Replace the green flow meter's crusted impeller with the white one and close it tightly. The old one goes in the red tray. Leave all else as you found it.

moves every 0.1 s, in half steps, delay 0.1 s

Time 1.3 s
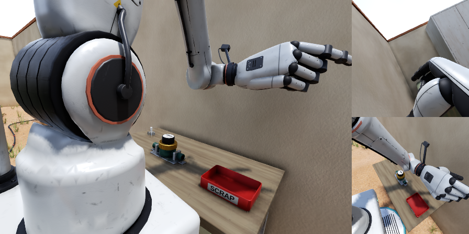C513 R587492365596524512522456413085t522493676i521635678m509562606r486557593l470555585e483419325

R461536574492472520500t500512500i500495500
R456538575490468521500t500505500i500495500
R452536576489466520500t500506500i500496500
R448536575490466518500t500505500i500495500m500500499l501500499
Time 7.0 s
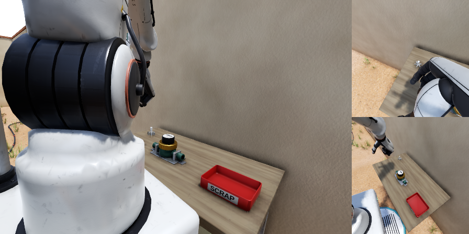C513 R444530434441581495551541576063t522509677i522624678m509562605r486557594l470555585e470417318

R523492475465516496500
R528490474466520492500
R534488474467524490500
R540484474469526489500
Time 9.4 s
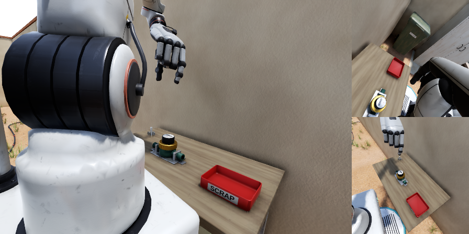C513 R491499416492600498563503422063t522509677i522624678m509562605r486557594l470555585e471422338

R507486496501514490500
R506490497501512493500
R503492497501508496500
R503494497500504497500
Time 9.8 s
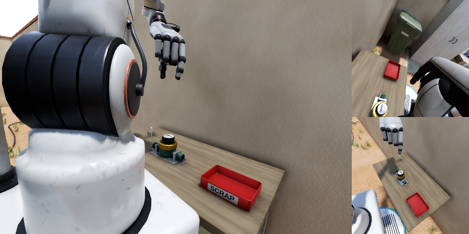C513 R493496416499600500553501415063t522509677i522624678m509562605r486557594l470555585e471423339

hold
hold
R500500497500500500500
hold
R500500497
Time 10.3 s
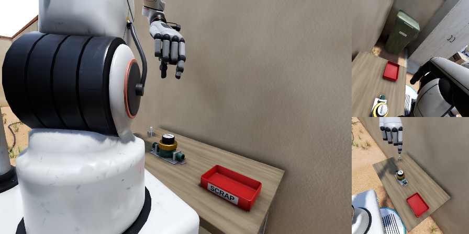C513 R493495416500600500551500414063t522509677i522624678m509562605r486557594l470555585e471423339

R500506497e499508501
R500518497e499520501
R500530497e500534500
R500540497e500542500
R501548499e500544503
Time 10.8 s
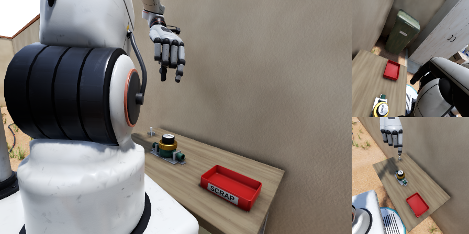C513 R493500416500600500551500414063t522509677i522624678m509562605r486557594l470555585e471427339

R501550499e500542503
R500544497e500540500
R501538496e500540500
R500538497e500540500
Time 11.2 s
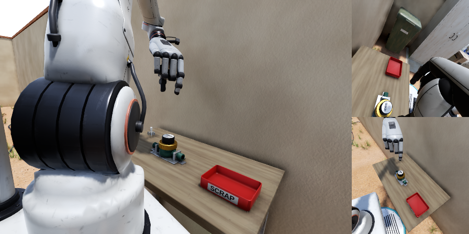C513 R493510416500600500551500414063t522509677i522624678m509562605r486557594l470555585e471436339

R500538497e500540500
R500538497e500540500
R501538499e500540500
R501538499e500540503
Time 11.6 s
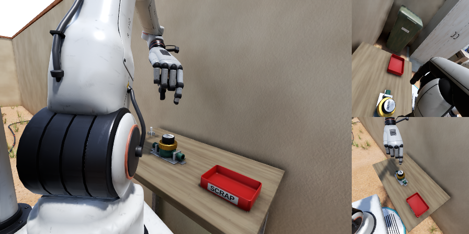C513 R493519416500600500551500414063t522509677i522624678m509562605r486557594l470555585e471445339

R500536497e500540500
R500538497e500542500
R500538497e500542500
R500540497e500542500
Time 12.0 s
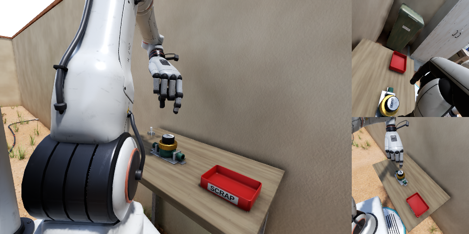C513 R493528416500600500551500414063t522509677i522624678m509562605r486557594l470555585e471454339

R501538499e500542500
R501532499e500542500
R500520497e500534500
R500510497
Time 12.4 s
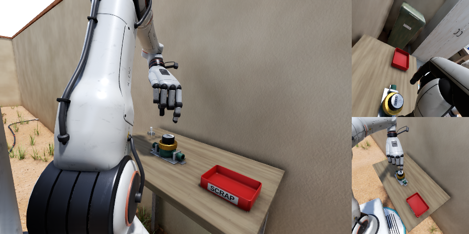C513 R493537416500600500551500414063t522509677i522624678m509562605r486557594l470555585e471463339

hold
hold
hold
hold
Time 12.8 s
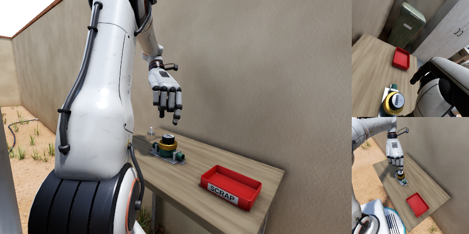C513 R493538416500600500551500414063t522509677i522624678m509562605r486557594l470555585e471465339

R501522493
R503548489
R506568486
R504578487t500503500i500498500
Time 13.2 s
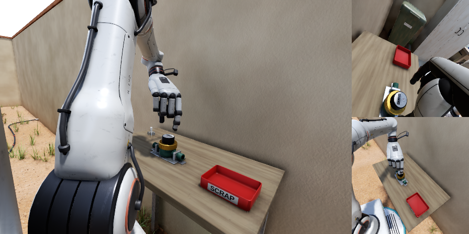C513 R493545415500600500551500414063t522509677i522624678m509562605r486557594l470555585e471465339

R503576492t500505500i500496500
R501562496t500505500i500496500
R501546496t500505500i500496500
R500530497t500504500i500495500
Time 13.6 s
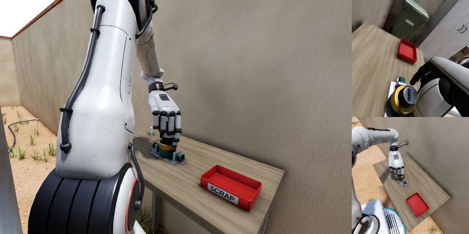C513 R494561414500600500551500414056t522513677i522620678m509562605r486557594l470555585e471466341

R500514497t500504500
Rt500504500i500495500
Rt500504500i500495500
Rt500504500i500495500
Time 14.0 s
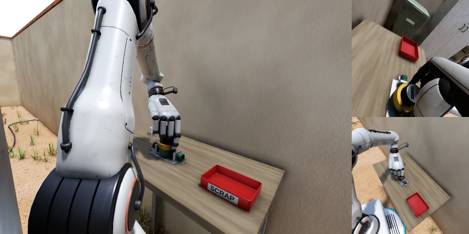C513 R494564413500600500551500414049t522518677i522615678m509562605r486557594l470555585e471467342

Rt500504500i500501500
Rt500511499i501488499m500500499r500500498l500500498
Rt501525496i502474496m500500495r500500496l500500496
Rt502536493i503462492r500500496l501500496
Rm500500495r500500496l501501496
R501496496t502537492i504462491m500500496r500500496l501501496
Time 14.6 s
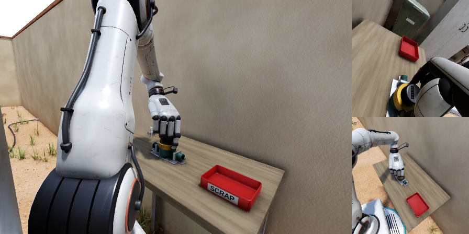C513 R494564414500600500551500414044t522522677i521612678m509562600r486557590l470556581e471467342

Rm500500496r500501496
R500496497m501500496r500501496l500501497
Rm501500496r500501496l500501497
Rm500500496r500501496l500501497
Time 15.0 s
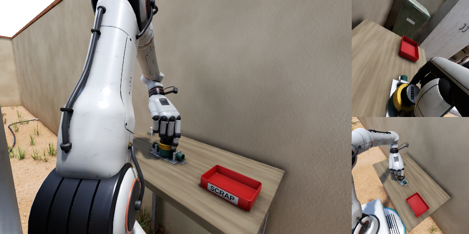C513 R494564413500600500551500414044t522521677i521611678m509562595r486557585l470557577e471466341

R500496497499494499500m500500496r499501496l500501497
R500496497499478499500
R500496497500458500500i505463492m500501497r499502498l500501498
R503496497500440500500
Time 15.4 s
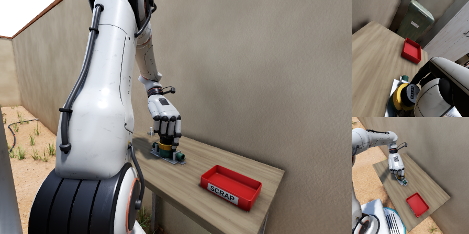C513 R494564413500600500560500420044t525521677i520611678m509562591r486558581l469558574e471466340

R503496497500426500500
R501496499501420499500t497538492m500501499r500502499
R501498499501418499500
R503498497500418500500
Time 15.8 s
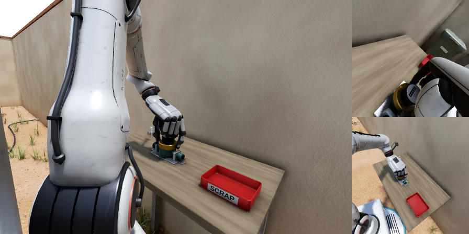C513 R494564413500600500594500465045t521521677i522612678m509564589r486560580l469559573e469461327

R501498496500438500500t503538492
R500498497503472500500
R500498497503494500500
hold
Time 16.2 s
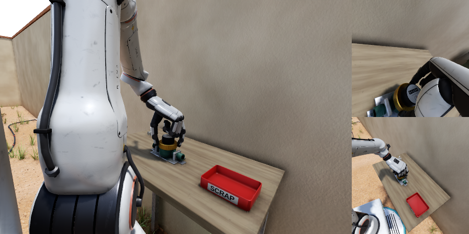C513 R494564413500600500600500501045t520521677i522612678m509564589r486561579l469559572e470459314

hold
R499498499t502519497i501481497
R496498499t501500500i500499500
R492500497t500499500i500501500
R487498501t500498500i501500500
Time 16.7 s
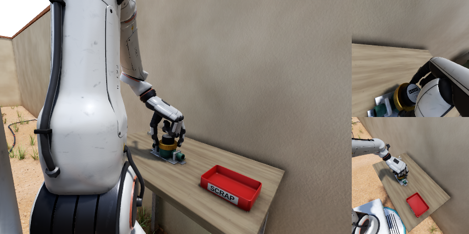C513 R494564413500600500600500501047t520521677i522615678m509564589r486561579l469559572e470459313

R475498523t500497500i500499500
R462500544t500496500i500498500
R451500547t500491500i500498500m500498506r500498505l501498504
R443500531t501492500i500495500m500497510l500498504
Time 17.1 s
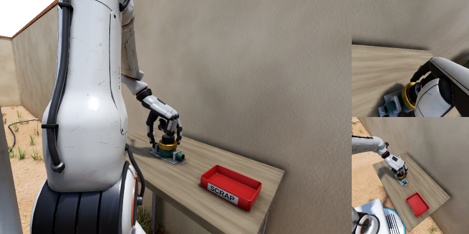C513 R488564420501600500600499501057t520518677i522628678m509564589r486561579l469559572e469459318

R436500507i498493501m500498512r500497510l501498508
R436500485t501498500i497491501m500500509l501499506
R445502462i496491501m500501506r500500505l501500504
R460504444t500501500i496495500m500500504r500500503l500500502
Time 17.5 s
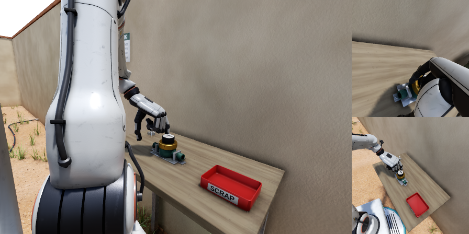C513 R475563422501600501600499504059t521511677i526621679m509562602r486558590l469556581e466460323

R481504431t500501500i495502499r500500503l500500503
R503504432i495508499
R524504439i495512499r500499502
R544504450i496516499l501499501
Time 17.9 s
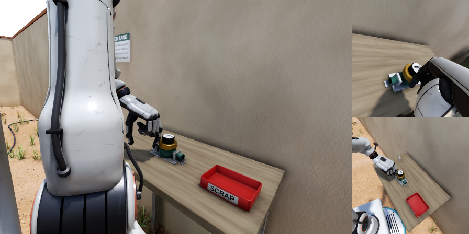C513 R471563409501600501600499502052t521512677i521610678m509561605r486558593l469556584e467459314

R558504470i498519499
R565504491i499519499
R562502517i501514499
R555500532i503506500
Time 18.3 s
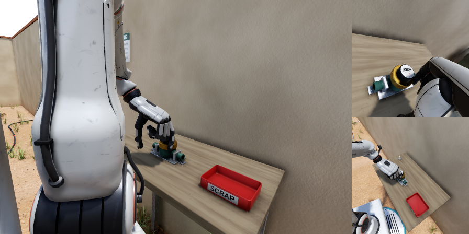C513 R483564404500600501600500500062t521512677i517629677m509561605r486557594l470555585e470458306

R537500545i504501500
R520500554i503496501
R499500558i501491501
R479500555i501489501
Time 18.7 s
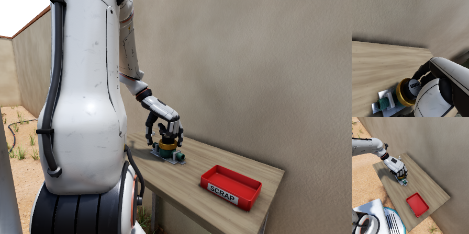C513 R490564415500600500600500501063t521512677i521632677m509561605r486557594l470555585e469459314

R459500541i501488501
R446498523i500486501
R438498500i499485501
R438500477i497484500
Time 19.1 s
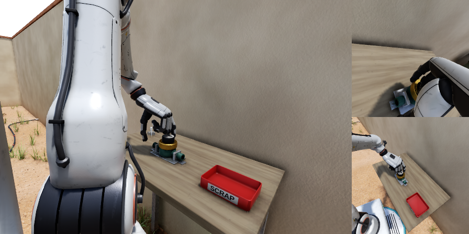C513 R481564424500600500600500502061t521512677i525627678m509561605r486557594l470555585e467460323

R450502453i497489500
R467502439i496497500
R489502435i496505500
R508502435i496509500
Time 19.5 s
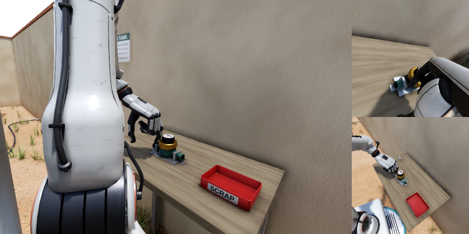C513 R471563415501600501600499502052t521512677i523609678m509561605r486557594l470555585e466460319

R530502442i497513500
R548502455i498516500
R561502476i499518499
R566502498i500519499
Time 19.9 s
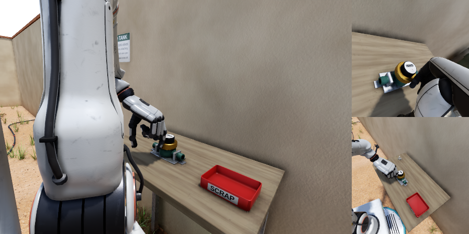C513 R477563403500600501600500500054t521512677i519614678m509561605r486557594l470555585e469458308

R561502521i502513499
R550500538i504506500
R533500549i504501500
R514498557i503497501
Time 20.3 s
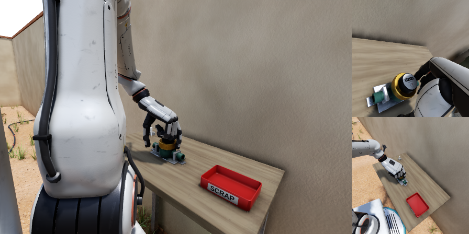C513 R489564409499600500600501500063t521512677i520631677m509561605r486557594l470555585e470458309

R492500557i502495501
R472500551i501493501
R453498535i501491501
R443498517i500488501
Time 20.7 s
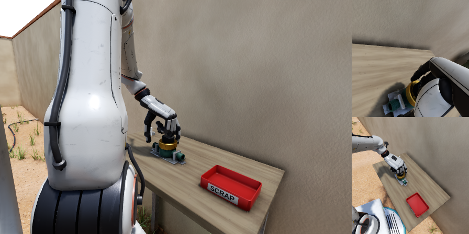C513 R486564421500600500600500501064t521512677i523632677m509561605r486557594l470555585e468460321

R439500493i498486501
R442500470i498486500
R456500451i497491500
R473502436i496498500
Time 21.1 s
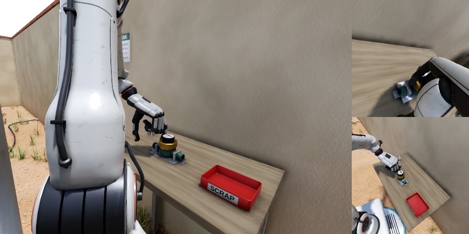C513 R473563421501600501600499503055t521512677i526615678m509561605r486557594l470555585e466460323

R496502431i496505500
R515502434i495510500
R538504445i495514499
R554504460i496517499
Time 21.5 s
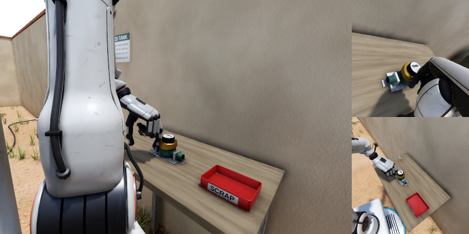C513 R472563407501600501600499502052t521512677i521608678m509561605r486557594l470555585e468459312

R564504482i499520499
R568502506i499519499
R559502528i501510499
R545500542i503503500
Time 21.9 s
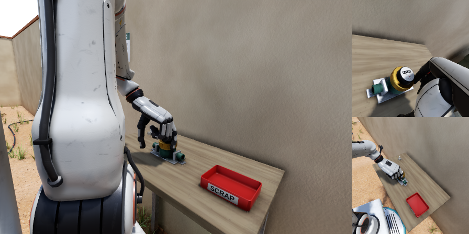C513 R485564405500600501600500500062t521512677i517629677m509561605r486557594l470555585e470458306

R526500551i503499501
R507498555i503496501
R486498554i502494501
R476498544i502492501
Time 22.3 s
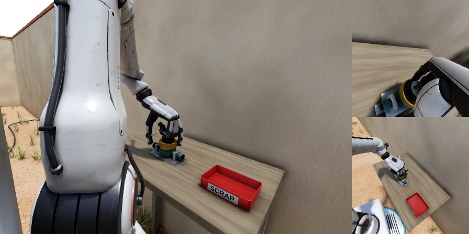C513 R489564417500600500600500500063t521512677i521631677m509561605r486557594l470555585e469459316

R506492520i501491501
R542486491i500490501
R545488460i499494500
R524496445
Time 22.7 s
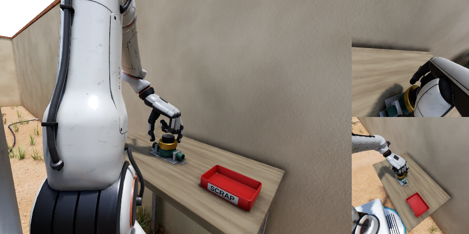C513 R493562420500600500600500501059t521512677i522622678m509561605r486557594l470555585e469460320

R508498460i499500500
hold
hold
Rt500502500i500497500
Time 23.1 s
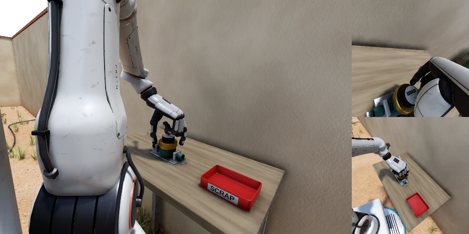C513 R494562413500600501600500501058t521512677i521621678m509561605r486557594l470555585e470459312

R500500497t500505500i500496500
Ri500496500
R500498497t500505500i500495500
Rt500504500i500495500
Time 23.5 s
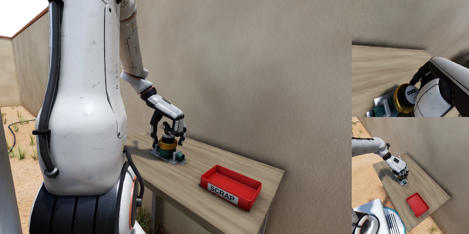C513 R494562413500600500600500501052t521516677i521617678m509561605r486557594l470555585e470459313

Rt500504500i500495500
Rt500504500i500499500
Rt500506500i500493500
Rt501519498i502480498m500500496r500501497l500501497
Rt502532494i503467493m500499495r500500496l501501496
Rt503536493i504464492r500500496
